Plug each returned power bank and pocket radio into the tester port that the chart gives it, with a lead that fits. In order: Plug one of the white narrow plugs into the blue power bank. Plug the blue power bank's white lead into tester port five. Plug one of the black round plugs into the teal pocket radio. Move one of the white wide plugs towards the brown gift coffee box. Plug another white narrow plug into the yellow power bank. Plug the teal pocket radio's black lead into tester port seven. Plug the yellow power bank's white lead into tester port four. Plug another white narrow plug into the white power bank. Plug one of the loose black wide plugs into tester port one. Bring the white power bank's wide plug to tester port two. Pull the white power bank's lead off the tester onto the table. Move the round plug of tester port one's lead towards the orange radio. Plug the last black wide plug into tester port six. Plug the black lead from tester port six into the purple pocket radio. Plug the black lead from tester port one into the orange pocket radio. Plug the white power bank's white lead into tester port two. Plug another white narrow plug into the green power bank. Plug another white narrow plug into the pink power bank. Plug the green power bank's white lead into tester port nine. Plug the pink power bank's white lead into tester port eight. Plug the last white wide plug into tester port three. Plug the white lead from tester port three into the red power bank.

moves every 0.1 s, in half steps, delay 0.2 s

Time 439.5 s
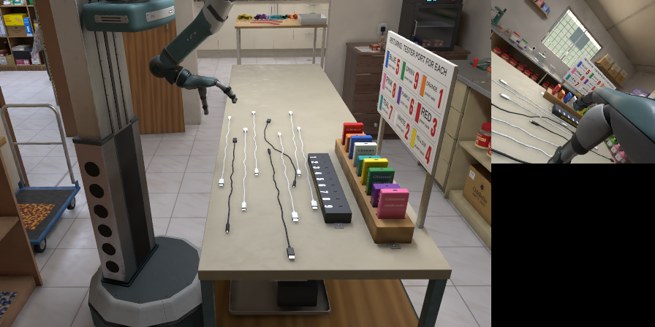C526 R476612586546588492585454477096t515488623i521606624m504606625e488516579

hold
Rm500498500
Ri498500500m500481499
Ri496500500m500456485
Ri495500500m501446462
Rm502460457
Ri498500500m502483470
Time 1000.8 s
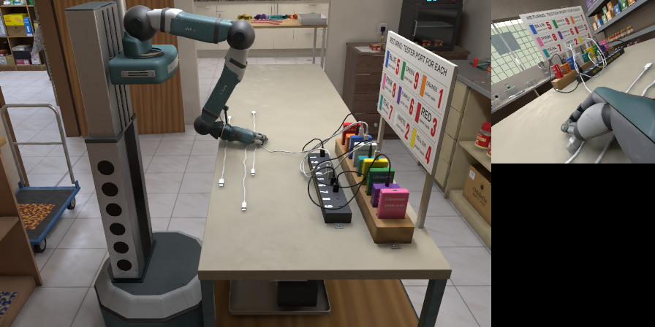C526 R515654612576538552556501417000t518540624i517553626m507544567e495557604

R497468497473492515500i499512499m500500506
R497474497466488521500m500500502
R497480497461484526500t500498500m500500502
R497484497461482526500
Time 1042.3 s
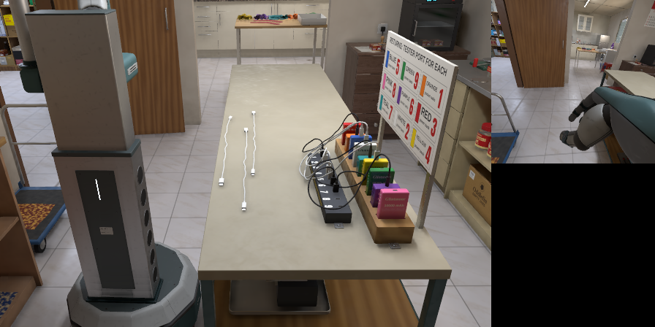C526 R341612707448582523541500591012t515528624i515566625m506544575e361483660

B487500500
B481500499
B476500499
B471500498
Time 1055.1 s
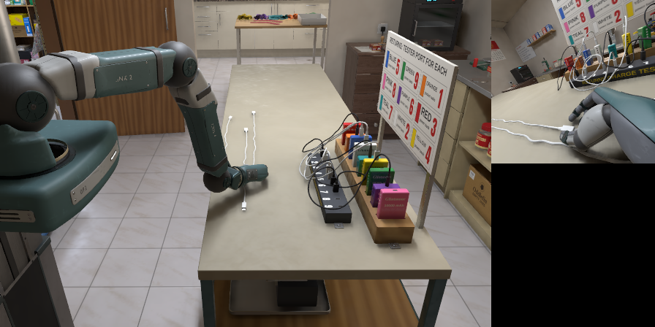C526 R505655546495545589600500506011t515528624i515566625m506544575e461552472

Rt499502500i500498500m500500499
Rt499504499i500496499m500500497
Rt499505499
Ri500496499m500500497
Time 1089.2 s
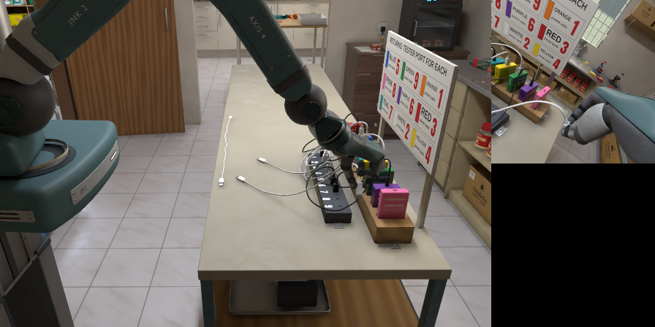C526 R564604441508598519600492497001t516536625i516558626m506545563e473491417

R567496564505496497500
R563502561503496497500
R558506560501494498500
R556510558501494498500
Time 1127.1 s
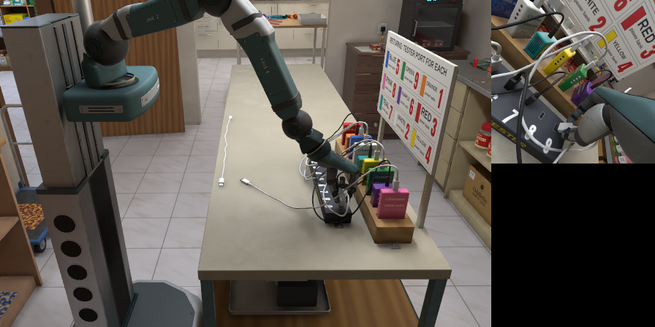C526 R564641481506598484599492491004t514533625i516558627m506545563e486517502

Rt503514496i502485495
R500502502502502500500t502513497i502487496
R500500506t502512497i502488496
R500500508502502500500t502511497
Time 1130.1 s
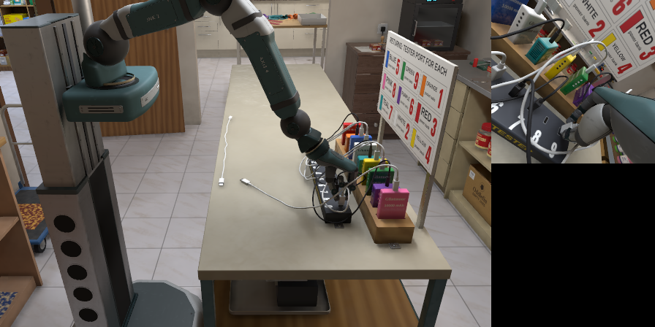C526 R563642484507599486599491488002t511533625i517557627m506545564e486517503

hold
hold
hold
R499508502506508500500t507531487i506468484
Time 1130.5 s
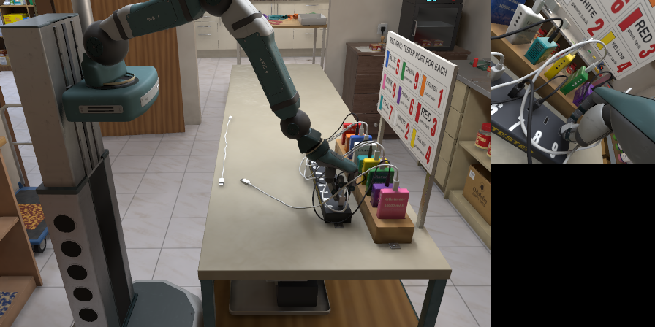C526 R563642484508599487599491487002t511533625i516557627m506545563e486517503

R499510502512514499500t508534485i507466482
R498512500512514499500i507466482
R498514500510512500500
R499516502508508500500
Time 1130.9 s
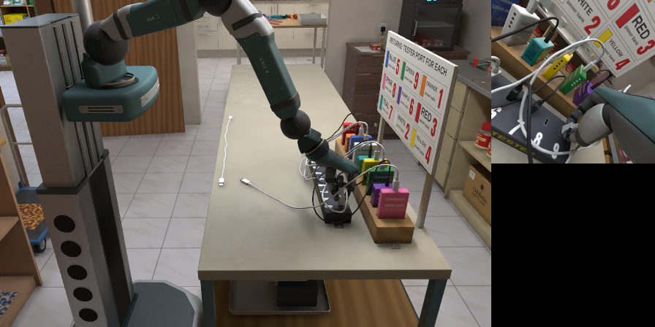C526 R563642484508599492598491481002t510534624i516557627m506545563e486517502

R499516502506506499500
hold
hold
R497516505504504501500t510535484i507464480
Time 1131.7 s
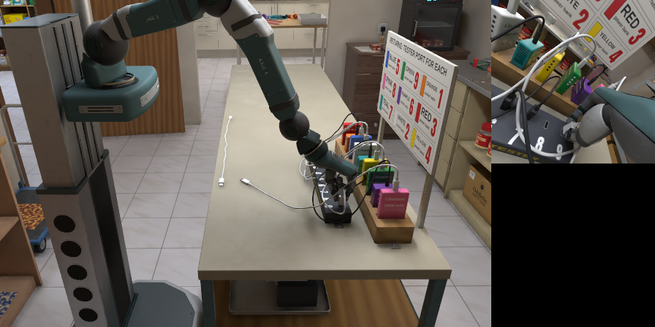C526 R563642484510599499595490471001t507535624i517557627m506545563e486517502

R498518507
R500518506502502501500
hold
hold
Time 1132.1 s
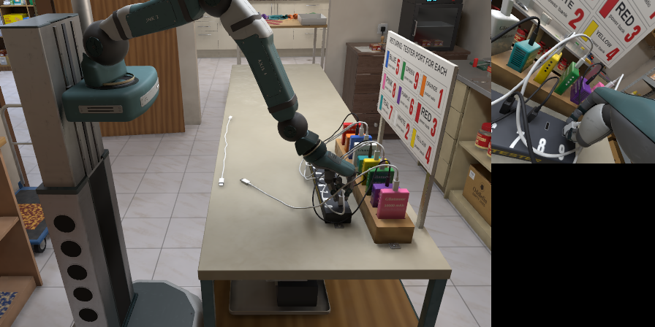C526 R563642485512599500594489468000t507536623i517557627m506545563e486518502

R499516504t512534485i506464480m500501500
R499514504t512531487i506466483
Rt511530488i505468484
Rt511529489i505469485
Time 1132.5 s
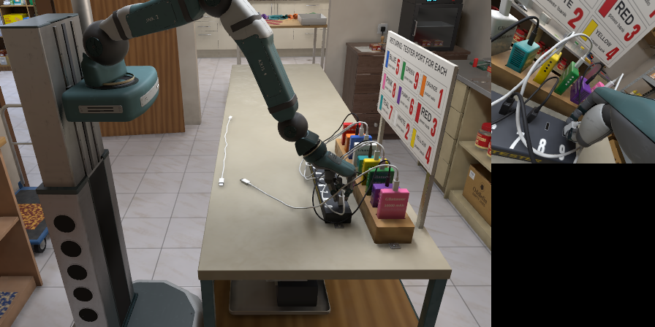C526 R563642485511599501594489468001t506536623i517557627m506545562e486517502

Rt511528489
Rt511527490i505470486
hold
Rt511526490i505471486
Ri505471487
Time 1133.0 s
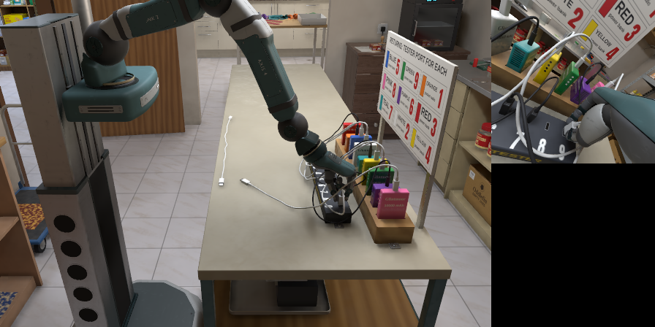C526 R563642485511599501594489468001t506535624i516557627m506546562e486517502

hold
Rt511526491i505472487
R499512502502502501500
R499510502506506499500
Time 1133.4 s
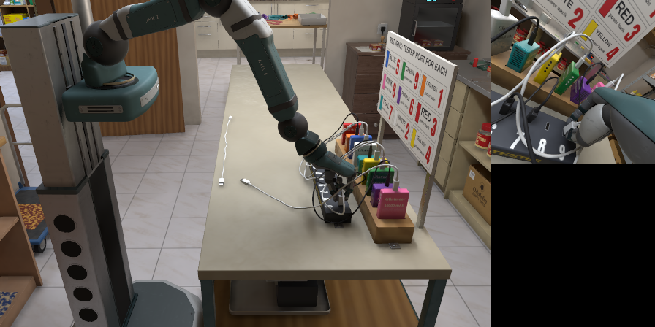C526 R563642485511599501594489468001t507535624i516557627m506546562e486517502

R499512504506506499500
R497514505506506499500
R499516504t511525491i505473488
R499518504
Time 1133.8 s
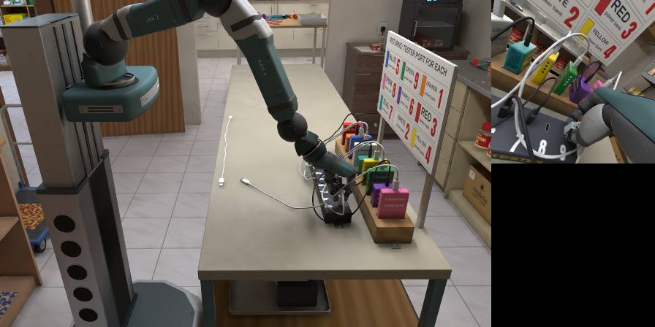C526 R563642485513599504593489464001t506535624i516557627m506546562e486518502

hold
hold
hold
hold
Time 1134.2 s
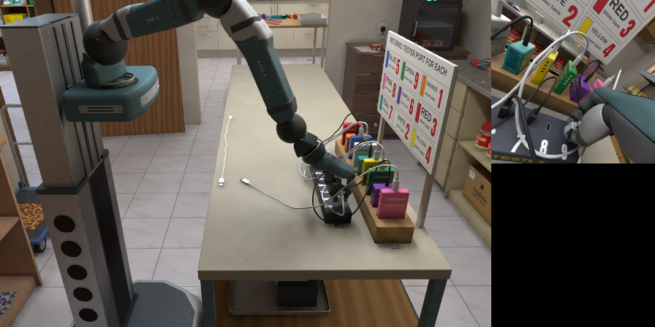C526 R563643485513599504592489463001t506535624i516557627m506546562e486518502

hold
R499512504t511527490i506471487
R501514504t511528489i506470486
R499514504
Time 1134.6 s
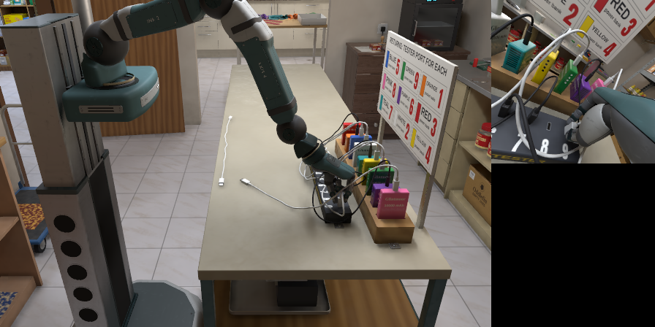C526 R563644485513599504592489463001t506535624i516557627m506546562e486519502

R499516504
hold
hold
R499508504
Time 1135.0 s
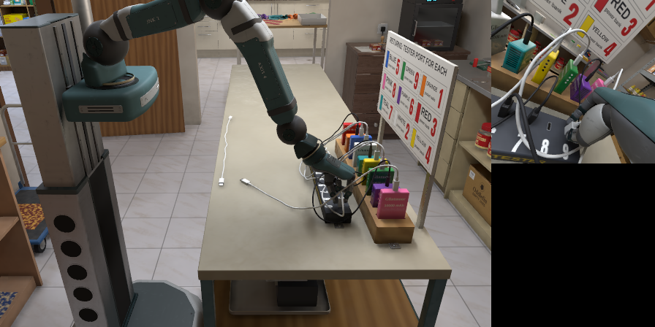C526 R563644485513599504592489463001t506535624i516557627m506546562e486519502

R499500504t511519494i504479491m500499503
Rt510503499i501498497m500499504
Rt509491501i499512500m500499510
Rt509490501i500511499m500499506
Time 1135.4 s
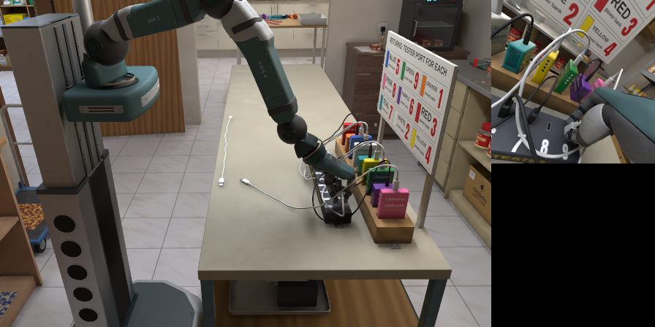C526 R563644485513599504592490463002t507534624i516558626m506545565e486518502

R501498504t505490500i499510499m500500505
R501486506t501496500i500504499m499500505
R500472508499498502500i500501500m499500505
R496458507495492505500i500499500m499500506
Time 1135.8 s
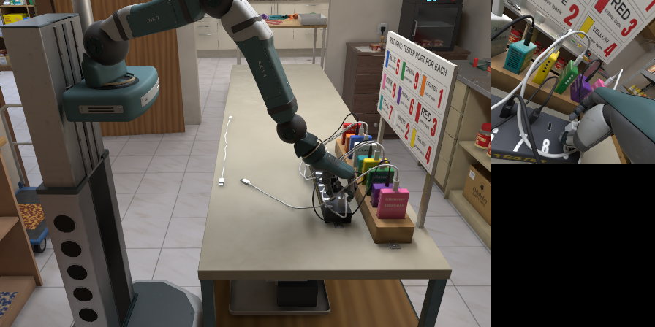C526 R563642486513599505592490463017t516524624i515570625m506544572e486517502

R487448505490486509500m500500502
R473440499481476515500m500500499
R454438497476468520500
R427452504480472517500
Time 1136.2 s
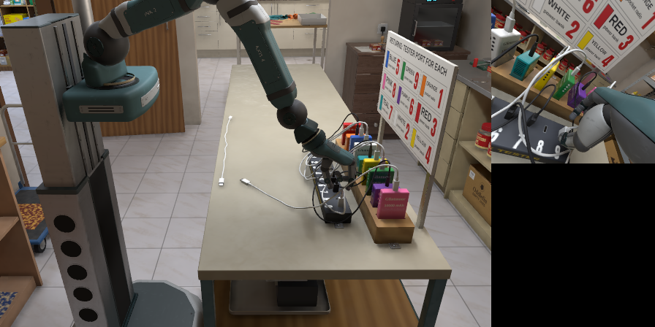C526 R560632486506600497596493475017t516524624i515569625m506543576e481507504

R402470514484480510500
R392484521489484505500
R391486525488486503500
R396476530488484501500
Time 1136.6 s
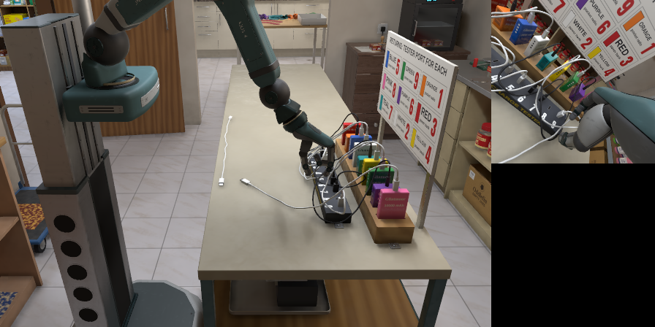C526 R540624488500599485600499492017t516524624i515569625m506543575e472493506

R404462538488480501500
R421452555484472500500
R437454569483466496500
R444488582483460496500
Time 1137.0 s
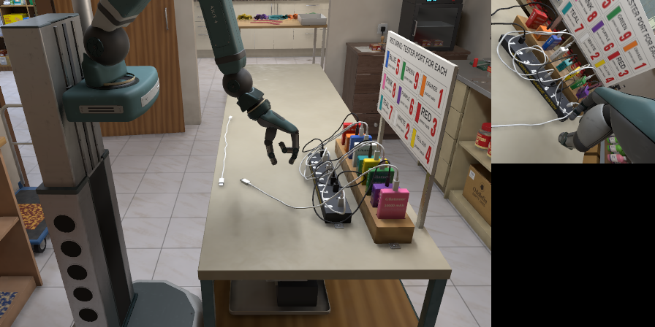C526 R520616497504597475600498508017t516524624i515569625m506543575e462482511

R444526590483458496500
R453548592482456494500
R461556592484456494500
R463564592484456494500
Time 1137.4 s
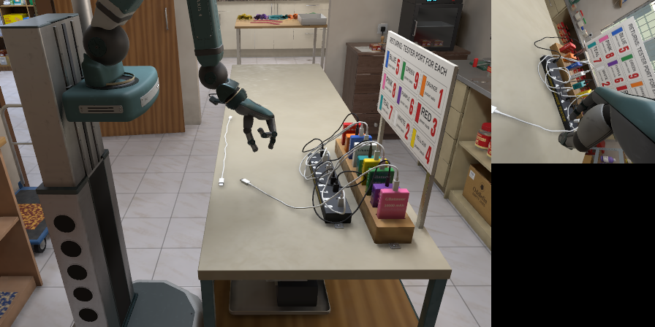C526 R509618514517592464593498538017t516524624i515569625m506543575e463482519

R464572585485458491500
R455578567488464493500
R448578548490472494500
R452568532492480494500
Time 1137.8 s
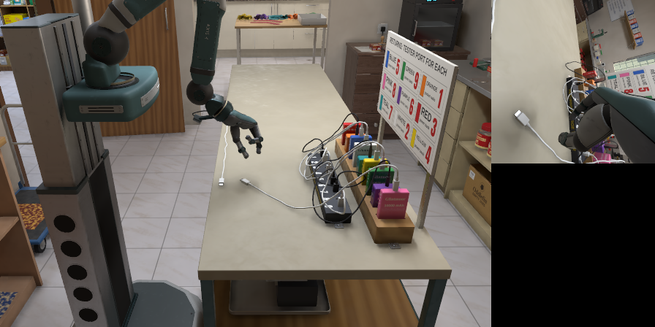C526 R501633530533586461577499563017t516524624i515569625m506543575e479499531

R467554525495484495500
R483530515
hold
hold
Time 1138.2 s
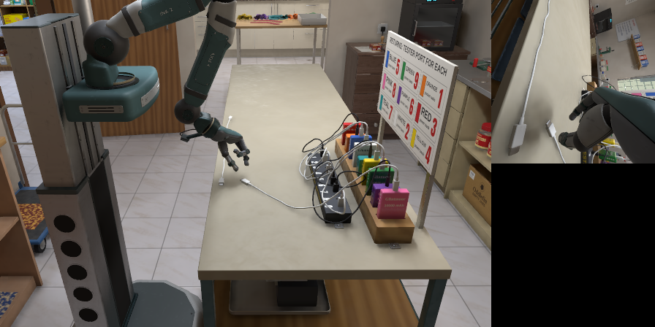C526 R494644535540583462569500572017t516524624i515569625m506543575e487515537

hold
R510522491500504500500t500503500i500499500
R520542481500508500500t500509498i501493498m500500498
R521544478500508502500t500504499i500498499m500500499
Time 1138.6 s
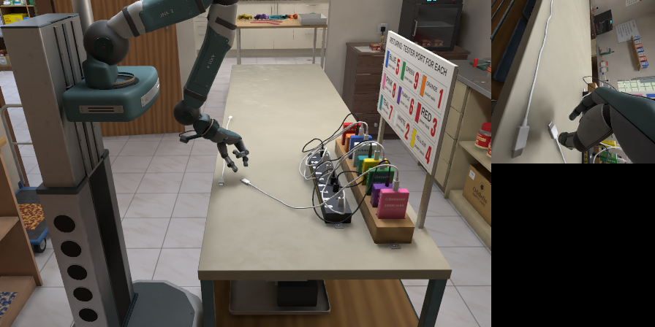C526 R495646535540583462570500571016t516525624i515569625m506543575e488517537

R516536484500508502500t500508498i500492499m500500498
R510526489t499499500i499502501m500500501
R506516492t500504499i500496499m500500499
R505508495500502500500t499494501i499504501m500500502
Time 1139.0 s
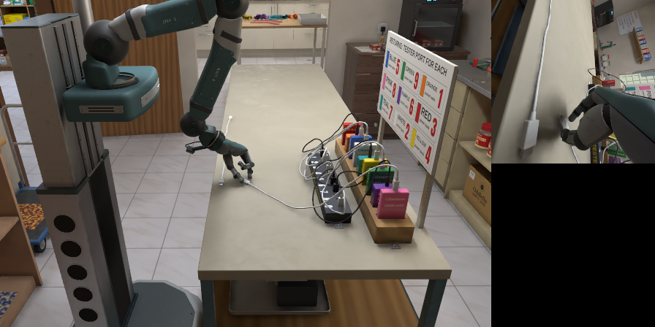C526 R498654531537584460574500568006t516532623i516563624m506543573e491525534

Rm500500501
Rt500493502i499505502
Rt501495502
R500504500500500500500t501503501i500498501
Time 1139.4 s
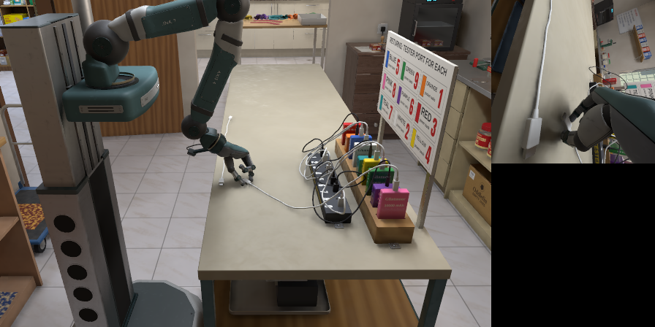C526 R499655530537584460574500567013t514527624i515566625m506543574e491525533

R500504500t501506500i501496500
Rt501507500i501494500
Rt501507500i501493500
Rt501506500i501493500
Rt501506499i501491499
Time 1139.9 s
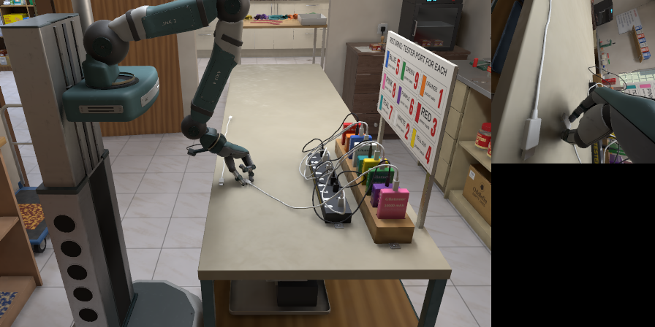C526 R499654531537584460574499567005t514533625i515563626m506543574e491525533

Rt501503499i501493498
Rt501506498i502490497m500500498
Rm500500497
Rt501507498i502490497m500500497
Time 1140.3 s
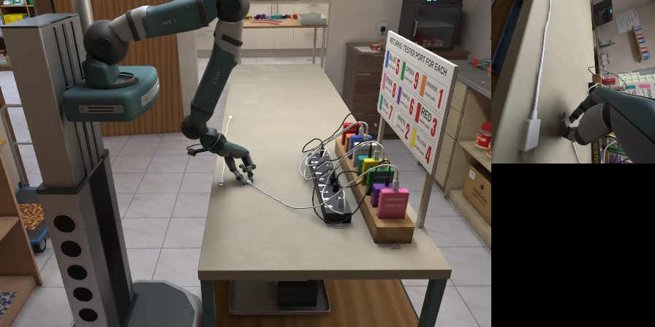C526 R499654531537584460574499567003t515534625i515562627m506543574e491525533

Rm500500497
hold
R498504499501502504500m500500497
R501504496513514509500
R503502495525528517500m500500497
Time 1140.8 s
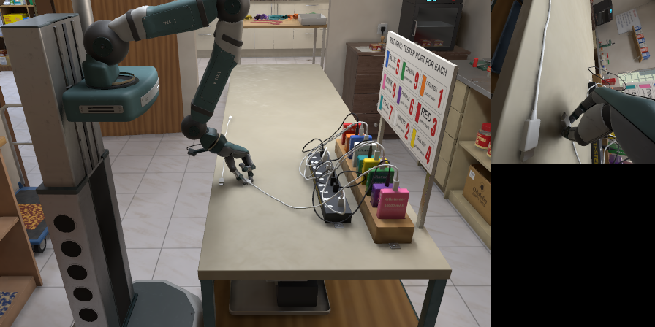C526 R499654531537584460574499567002t515535624i515562626m506544570e491525533

R505502495530536519500
R504502493530538519500
R504504493530540519500
R506504492529540517500
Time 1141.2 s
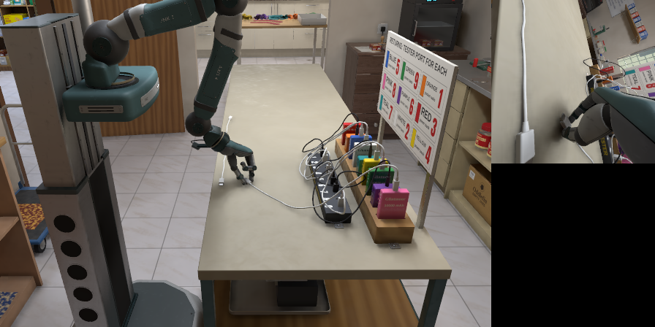C526 R500654530521593470586497550003t514535625i516561626m506544567e489519530

R504504491530540511500
R504506491529542507500
R504506491530544505500
R502506491530544503500t504508498i500493498
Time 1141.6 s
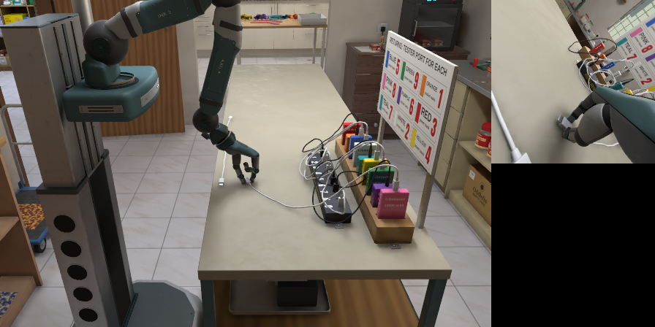C526 R500654530505599487598498522003t513534625i516560626m506544567e488516527

R502506493529542501500
R502506493529542501500
R500506494530542497500
R500506494531542490500
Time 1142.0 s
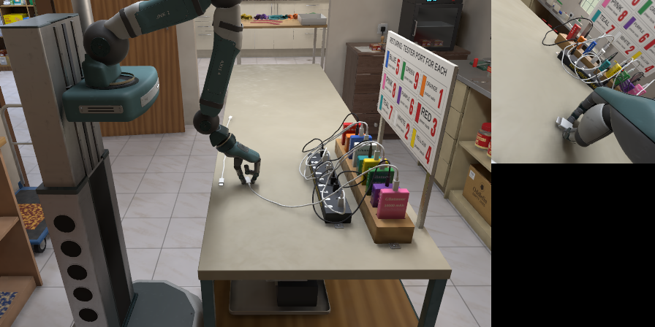C526 R501654529502600508599499490003t512534624i515560626m506544566e488516524

R500506494530540488500t505507498
R501508496532540486500
R501508496533538485500
R501510496533536484500
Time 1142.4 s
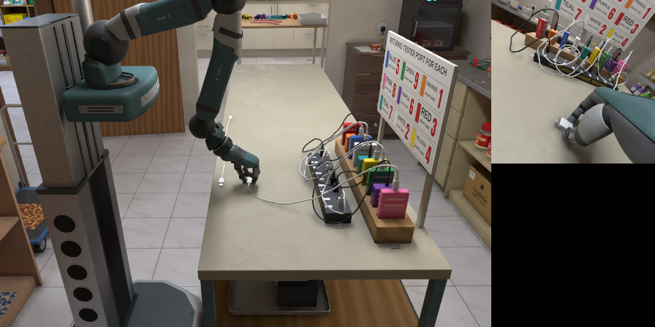C526 R501654529514595528592498461003t514534624i515560626m506544566e490522522

R501510496532534478500
R501510496533532473500
R503512497534528473500t500508498
R505512497534526471500
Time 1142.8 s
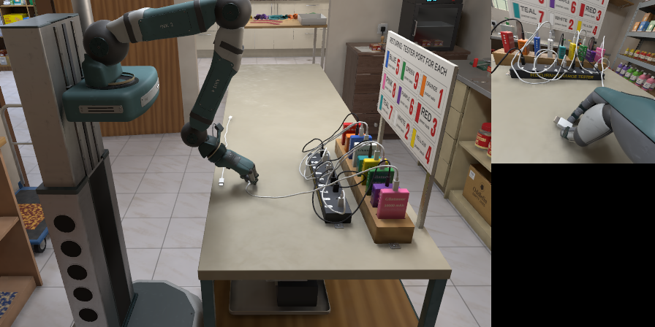C526 R502655529536583543578498438003t517533624i516560626m506544566e493534520

R506514499533522469500
R510516498533520465500
R510518498532516463500
R510518498531512466500
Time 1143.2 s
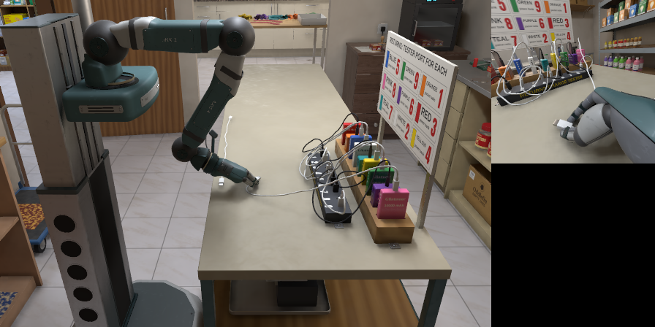C526 R504655529561560552565499424003t517533625i516559626m506544566e494551520

R506514500519506479500
hold
hold
R504506499500500502500
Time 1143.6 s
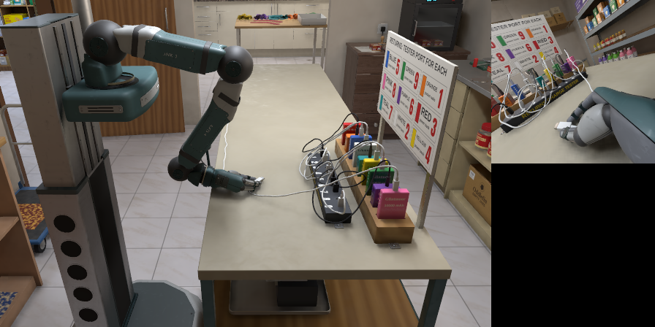C526 R506656529575536555560499420004t517532625i516558625m506544566e493563520

hold
hold
hold
Rt499513496i501490497
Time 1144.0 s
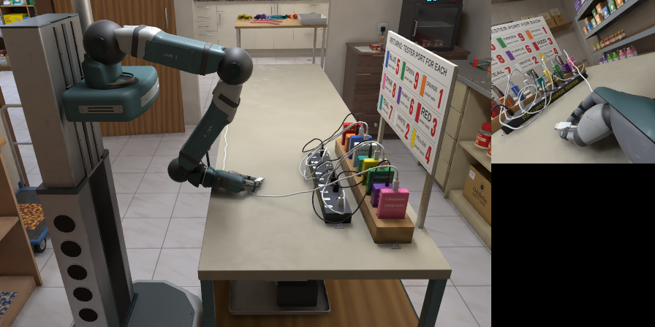C526 R506656528575536555559499419003t517532625i516557625m506544566e493563520

Rt499519494i502485495m500501499
Rt500520494i503484494m500501498
R502502501499500504500
R506472499489496515500m500501498
R511440493477494524500
R521428478466492527500
R533434461459492525500
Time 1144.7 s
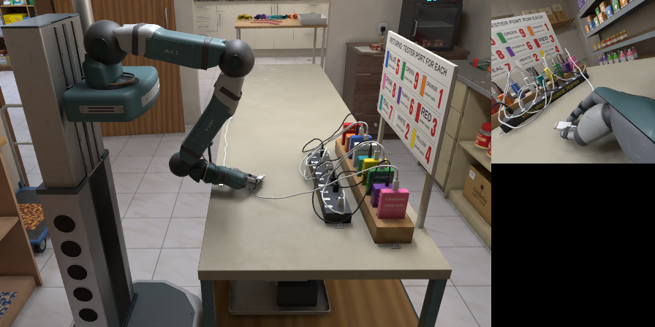C526 R508650528570548553561499421003t516533625i517558626m506545563e494550519

R545442450456490523500t501517495i501485495
R552448444456488521500t500512497i500490497m500500499
R555454441458486521500t501511497i501490497
R560460442460484522500t501512497i502488496
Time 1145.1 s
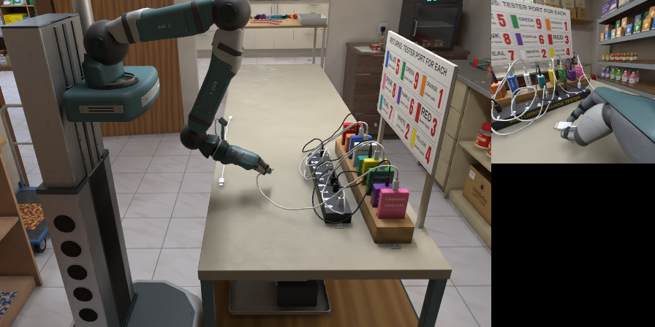C526 R516639517556574538568486428004t515533625i516559626m506545563e489521512

R566466442460482522500t501514496i502486495
R571472445460478522500t501515495i502485494
R575478446463476524500t501517494i503483494
R578484450465474523500t501519493i503482493
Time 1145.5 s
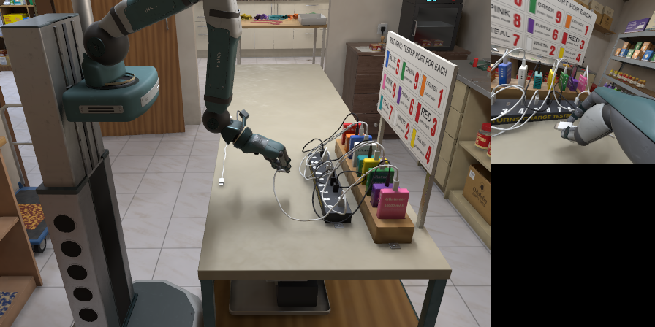C526 R529632505538590520580479444004t515533625i516559626m506545562e481504508

R579490453467472523500
R579498460468470522500
R575506469470468520500t502518494
R571512478472468519500
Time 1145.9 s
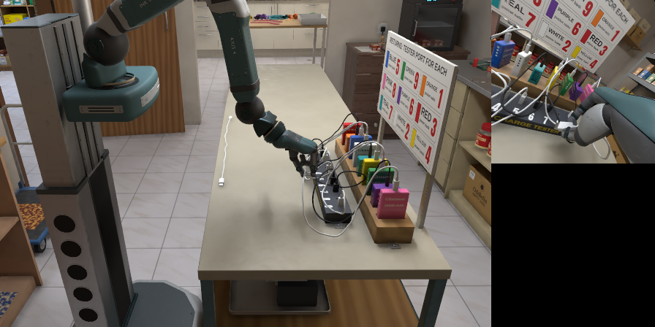C526 R546630494519598502593482467003t515534625i516559626m506545562e478501506

R565520488475470516500
R559524496479472516500
R551526500481474513500
R546524501484476510500
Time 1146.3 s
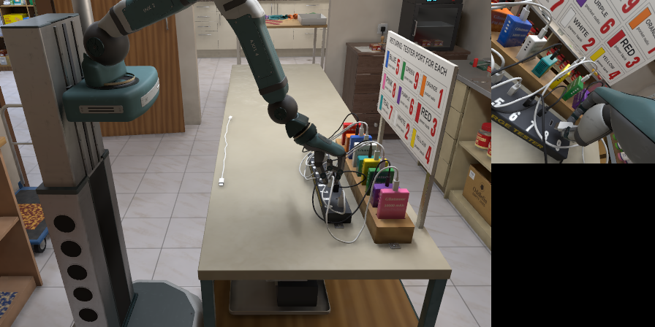C526 R560634490507599487599492492003t515534625i516559626m506545562e483509506

R527514501489484507500
hold
Rt501515495i503484494
Rt500511497i502489497
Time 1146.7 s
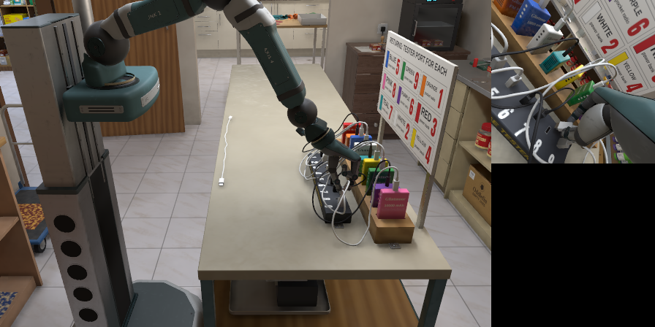C526 R566638490504598479600497505003t515534625i516559626m506545562e486514507

Rt500509497i502491497
R500502500501502498500i501490497m500500501
R488510501506510492500
R478518501509514487500
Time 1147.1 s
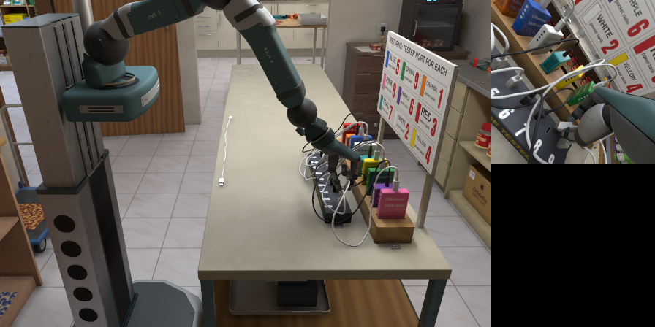C526 R566638490504598479600496504004t514533625i516559626m506545563e486514507

R485516500506510490500
R495512497503504495500
R501510498
hold
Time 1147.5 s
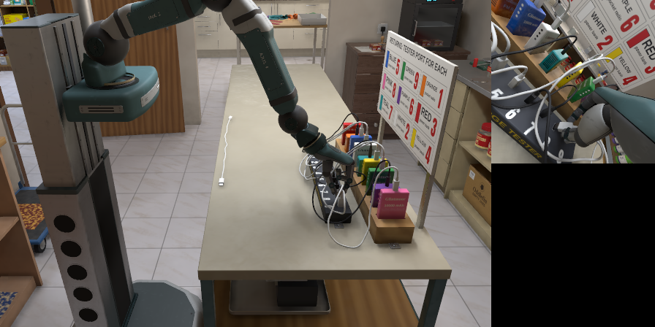C526 R563641490509598483599490497004t514533625i516559626m506545563e486515506

R500504500
R500504498500500500500
R500504498
Rt501511497i502488496
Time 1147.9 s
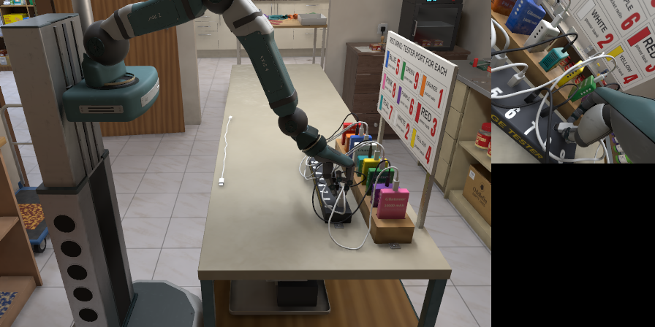C526 R563642490510598483599490496003t514534624i516558626m506545563e486516506

Rt502513497i503486495
Rt502515496i503485494m500500499
Rt502516495i502484494
R500502502502502500500t502515496i501485495
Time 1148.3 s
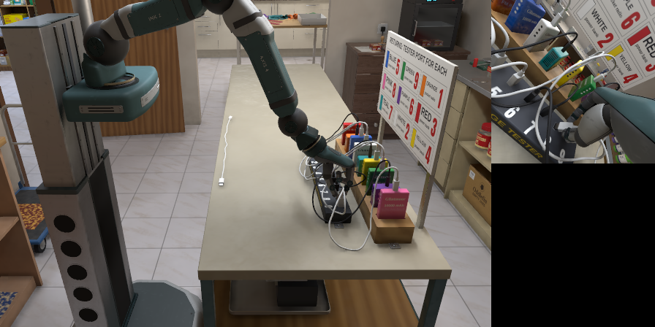C526 R563642490510598483599490496004t514533625i517558626m506545563e486516506

R500502502504504501500t503513497i502487496
Rt503511497i502489496
R500504500502502500500t503510497i502489496
R501504504504504499500i502490497
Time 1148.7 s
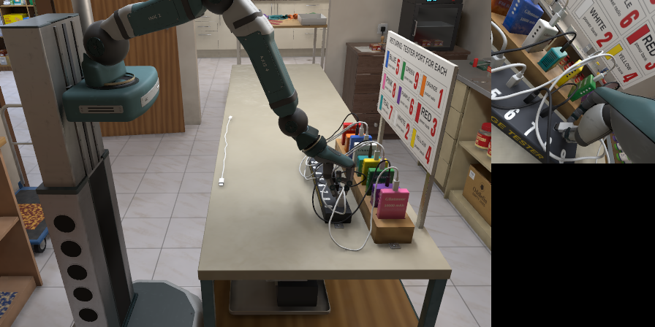C526 R563642490509598485599490494004t513533625i516559626m506545562e486516506

R500502506t503509498i501491497m500500501
R500502508504502499500
R500502510504502499500t503508498i501491497m500499502
R500502510504502501500
